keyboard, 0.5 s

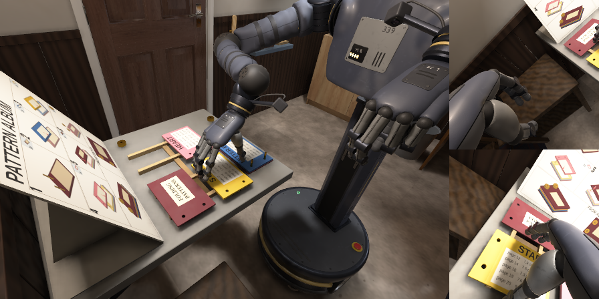R 15 401 444, 5 99 -9, -79 -1 -61, 96, tips 15 -14 122, 21 108 123, 4 109 124, -12 109 121, -28 106 101. L 234 217 291, 0 100 0, 86 0 51, 34, tips 15 -23 125, 24 -71 126, 6 -71 126, -10 -40 66, -21 -39 60. Base. Camera 451, 2 61 79, 100 -4 0

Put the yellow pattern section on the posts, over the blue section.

R> f28 w2
